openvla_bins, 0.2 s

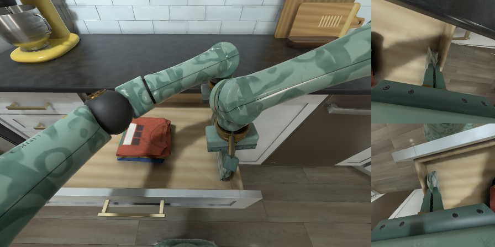R 119 97 403, 14 66 73, -99 9 10, 3. L 121 -46 522, 15 54 83, 99 -10 -11, 3. Base. Head 0 50. Camera 504, 0 -64 -77

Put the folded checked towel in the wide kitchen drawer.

126 131 132 128 128 128 1 126 131 133 128 128 128 1 128 128 128 128 128
